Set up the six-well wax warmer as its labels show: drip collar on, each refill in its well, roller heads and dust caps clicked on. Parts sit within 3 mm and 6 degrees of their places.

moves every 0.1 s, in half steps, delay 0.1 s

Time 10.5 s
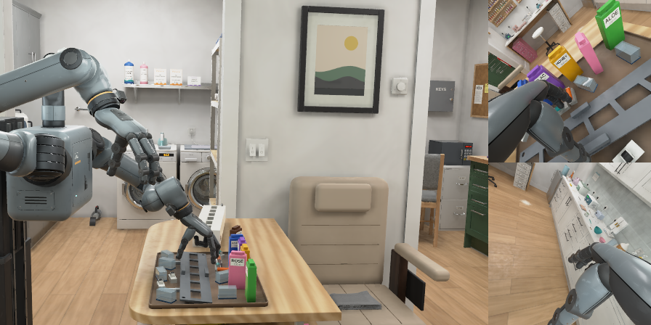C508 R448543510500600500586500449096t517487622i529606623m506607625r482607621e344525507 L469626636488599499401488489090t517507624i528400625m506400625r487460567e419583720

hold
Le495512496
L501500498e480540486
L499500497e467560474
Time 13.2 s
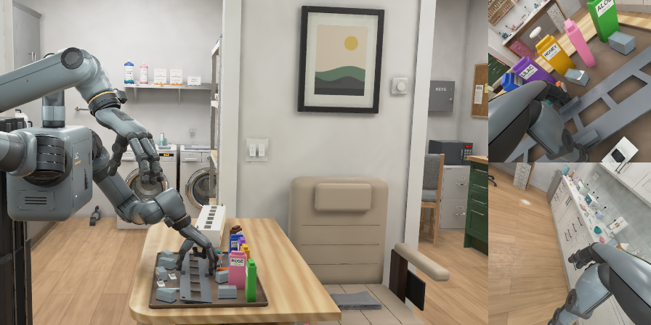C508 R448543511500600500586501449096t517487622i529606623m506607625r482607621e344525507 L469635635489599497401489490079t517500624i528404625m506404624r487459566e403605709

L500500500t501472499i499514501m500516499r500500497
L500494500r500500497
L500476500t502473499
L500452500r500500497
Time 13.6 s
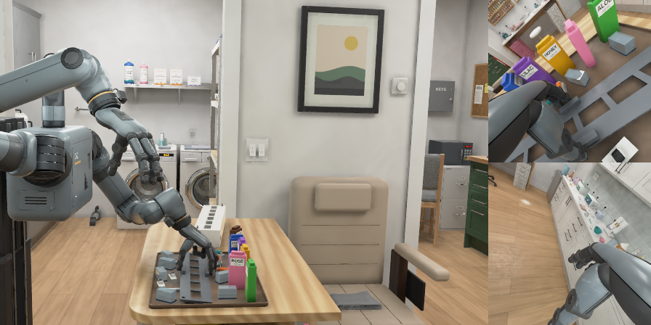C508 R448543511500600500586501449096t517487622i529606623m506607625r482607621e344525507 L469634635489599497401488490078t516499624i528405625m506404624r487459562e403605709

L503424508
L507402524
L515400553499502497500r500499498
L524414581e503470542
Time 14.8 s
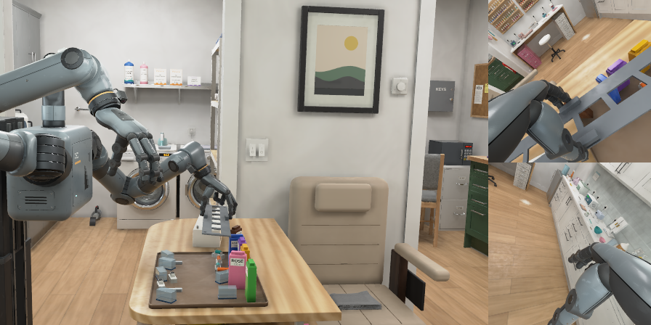C508 R448543511500600500586501449096t517487622i529606623m506607625r482607621e344524507 L484602690493600497400493496078t517499624i528405625m506405624r486458556e391592731

L508488626500502496500
L500488625500504496500
L491488626501504496500
L484488627501504496500
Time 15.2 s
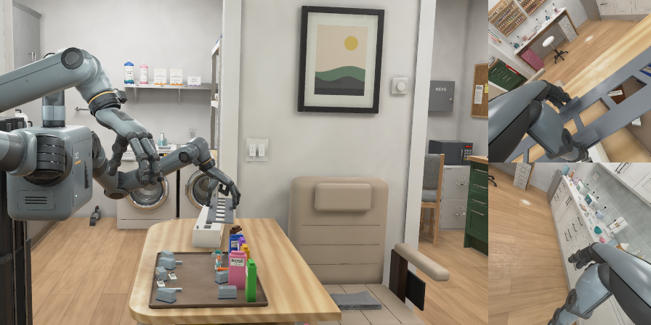C508 R448543511500600500586501449096t517487622i529606623m506607625r482607621e344524507 L485600718496600498400496498078t517499624i528405625m506405624r486458556e382589736

L476490626500504496500
L468492623500502496500
L467502620501502496500
L467516616501504496500
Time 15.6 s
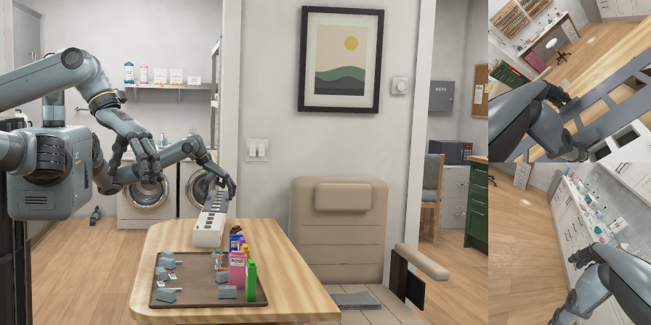C508 R448543511500600500586501449096t517487622i529606623m506607625r482607621e344524507 L479599746499600498400499501078t517499624i528405625m506405624r486458556e375586738

L471540600
L478558577501502498500t503473499r500499500
L489560545
L495548517
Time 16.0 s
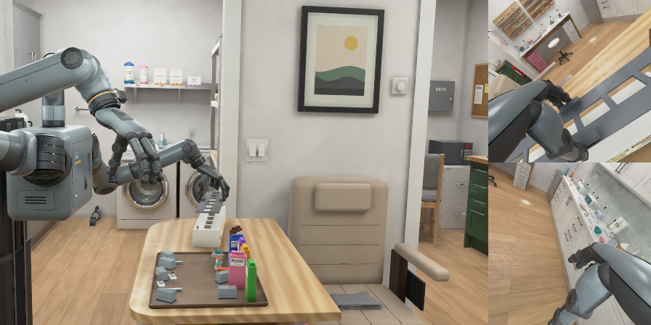C508 R448543511500600500586501449096t517487622i529606623m506607625r482607621e344524507 L473609766501600498400501503078t517499624i528405625m506405624r486457556e371588737

L499526504
hold
hold
hold
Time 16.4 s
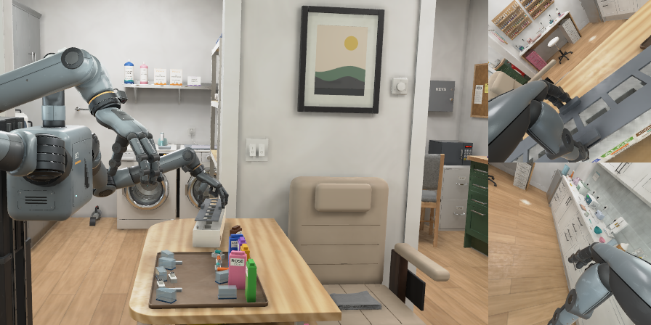C508 R448543511500600500586501449096t517487622i529606623m506607625r482607621e344524507 L473614768501600498400501503078t518499624i528405625m506405624r486457556e371588737

hold
hold
hold
L501498498
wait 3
L497506501
L496512505
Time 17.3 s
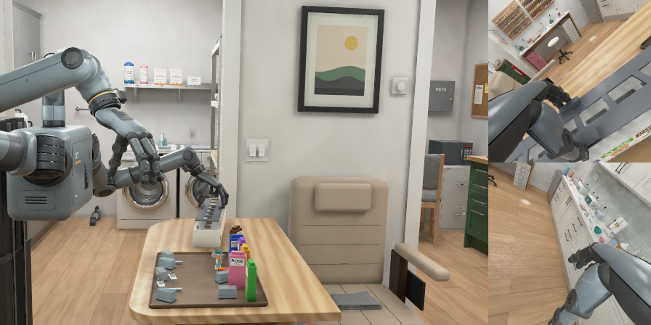C508 R448543511499600500586501449096t517487622i529606623m506607625r482607621e344524507 L473614768501600499400501503078t518499624i528405625m506405624r486457556e371589737

L496516505501500498500
L499516504
L499516504
L499516502502498501500
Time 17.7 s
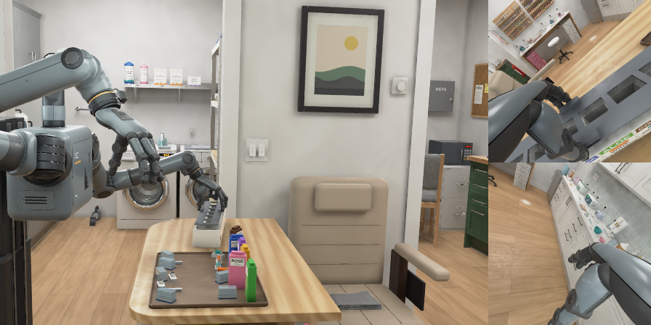C508 R448543511500600500586501449096t517487622i529606623m506607625r482607621e344524507 L473618769502600499400502503078t518499624i528405625m506405624r486457556e370590736

L500518500
L501516498500500500500
L498508499
L498502499
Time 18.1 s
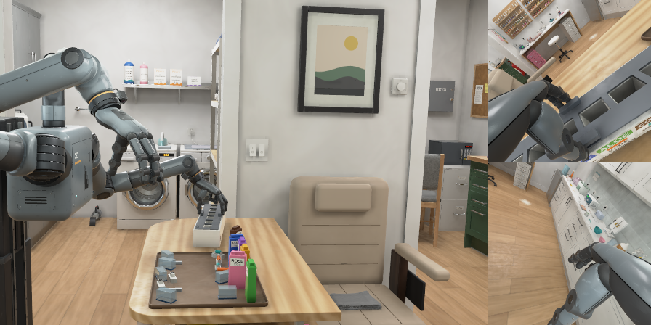C508 R448543511500600500586501449096t517487622i529606623m506607625r482607621e344524507 L473621769501600499400501502078t518499624i528405625m506405624r486457556e370591735

L500502500
hold
Lt500479500i500510501m500511500
L500504500t500493500i500503500m500504500
Lt500501500i500499500m500499500
Lt500501500i500499500
L500500500t500501500i500498500m500498500
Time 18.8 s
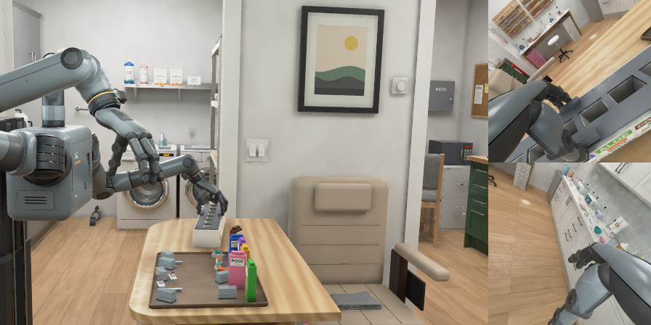C508 R448543511500600500586501449096t517487622i529606623m506607625r482607621e344524507 L473621769501600500400501502081t517502623i528403625m506404624r486457556e370591735

L500488500t500501500i500498500m500498500
L500474500t500506500i501495500m500494500r500501502
L500468500t500508499i500495500r500501505
L500472500t500506499i500498500r500501505
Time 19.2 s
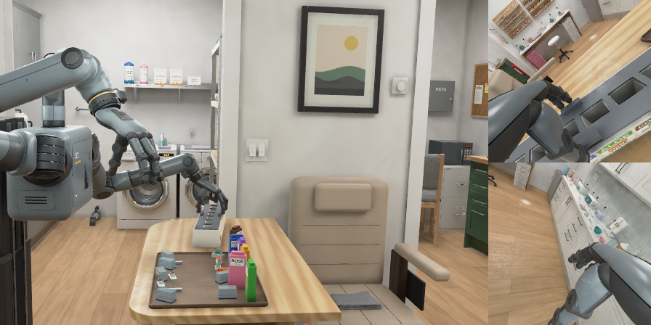C508 R448543511500600500586501449096t517487622i529606623m506607625r482607621e344524507 L473618769501600499400501502090t517506623i529398625m506399624r486457557e370590736

L500484500t500502500r500501505
L500494500r500501505
Lr500501504
Li500499500r500501503
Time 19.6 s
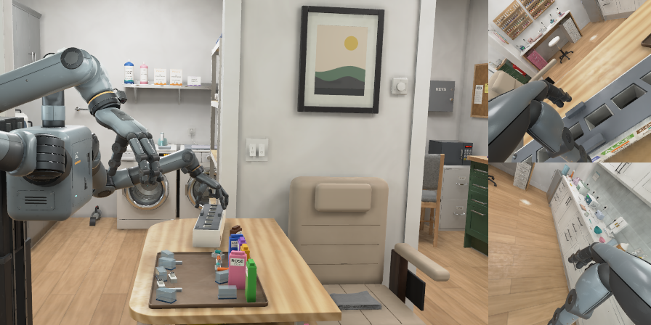C508 R448543511500600500586501449096t517487622i529606623m506607625r482607621e344524507 L473615769501600499400501502096t517510623i529398625m506397624r487459564e370589737

L501496498t500495501i500502500m500503500r500501502
L503482488t500489501i499508500m500509500
L507470472t500486500i499510499m500512500
L513468441500498500500t500489500i499507499m500512500
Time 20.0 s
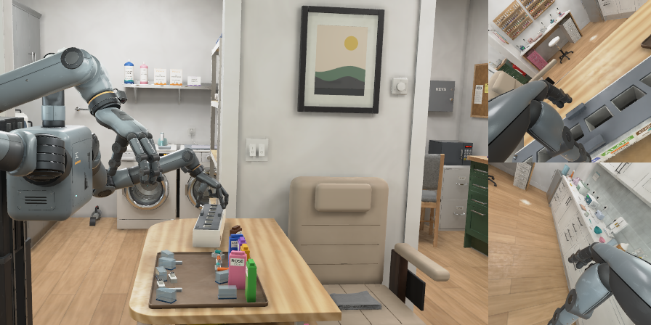C508 R448543511500600500586501449096t517487622i529606623m506607625r482607621e344524507 L473612767501600499400501502082t517502624i528404626m506403624r487460567e370588737

L522474407t500491499i499507499m500512500
L527484388500498500500t500489500i499510500m500512500
L529490378500496500500t500487500i499511500m500512500
L528494376500496500500t500488500i499512500m500512500
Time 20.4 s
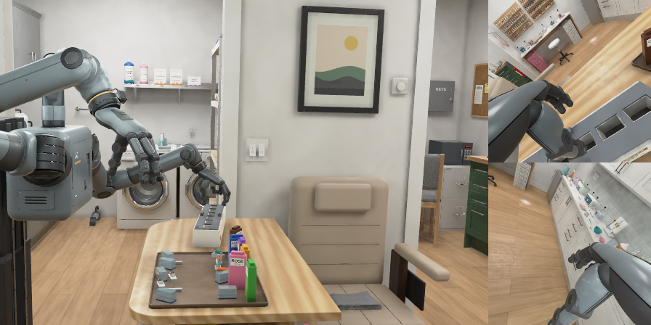C508 R448543511500600500586501449096t517487622i529606623m506607625r482607621e344524507 L478607746502600500400502501055t517489624i527416625m506418624r487460567e372591735

L530496376i499510500m500505500
L530498376499498497500t500498500i500505500m500504500
L530498376499496497500t500498500i500504500
L530496376500496500500t500496499i500503499m500504499r500500499
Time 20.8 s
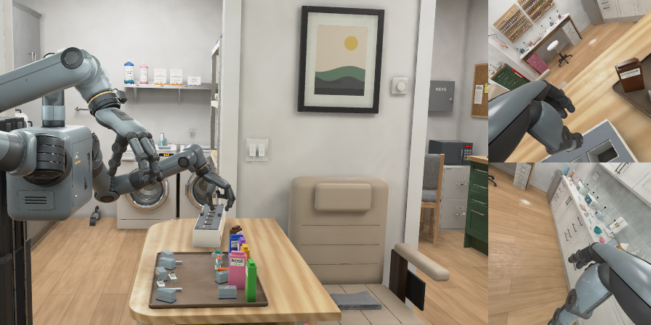C508 R448543511500600500586501449096t517487622i529606623m506607625r482607621e344524507 L485606718503600499400503498037t517480624i526426625m506427624r487460567e380595732

L530496376500496500500t500499500i500502500m500501500r500499500
L530498376t500494499i500504499m500503499r500500499
L530498376500498500500t499501500i500499500m500499500r500500501
L530496376501498498500
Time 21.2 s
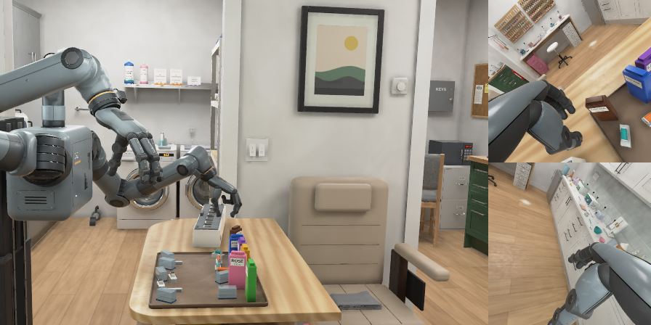C508 R448543511500600500586500449096t517487622i529606623m506607625r482607621e344524507 L492605690503600499400503496029t517476623i526430624m506430624r487460566e395597725

L530496376499496497500m500498501
L530496376
L530498376500498500500
L530498376501496498500
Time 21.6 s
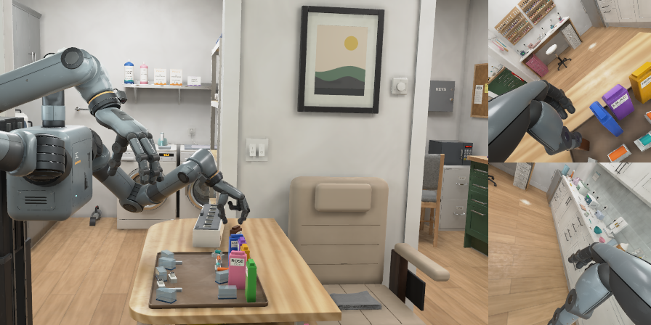C508 R448543511500600500586500449096t517487622i529606623m506607625r482607621e344524507 L498604663504600499400504493034t516478623i526428624m506428625r487460567e412598711

L530500376
L529504384499498497500
L525508398
L517516425498498499500
